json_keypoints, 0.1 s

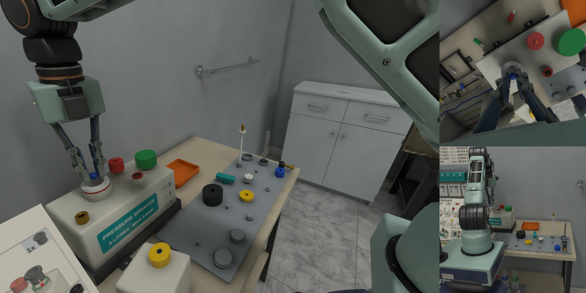R 637 132 970, -1 0 -100, -26 -97 1, 15. Base. Camera 224 315 1232, 44 -76 -47, -86 -51 3
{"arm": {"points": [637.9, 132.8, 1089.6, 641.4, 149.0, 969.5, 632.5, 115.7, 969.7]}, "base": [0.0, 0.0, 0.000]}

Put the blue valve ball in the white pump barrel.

{"arm": {"points": [638.7, 132.2, 1083.6, 641.7, 146.4, 963.5, 633.8, 117.0, 963.7]}, "base": [-0.1, -0.1, 0.000]}
